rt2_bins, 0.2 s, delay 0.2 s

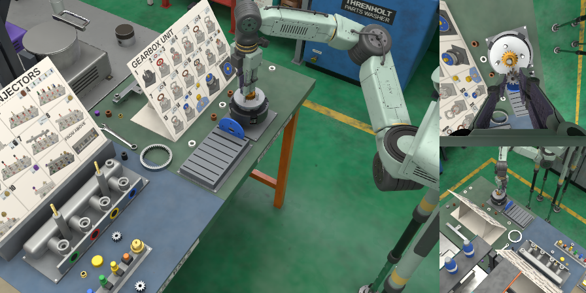R 733 -63 179, 0 0 -100, -96 29 0, 25. Base. Camera 232 869 1143, 35 -54 -77, -85 -53 -1

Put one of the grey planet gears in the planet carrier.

0 128 128 123 128 128 128 254 128 128 128
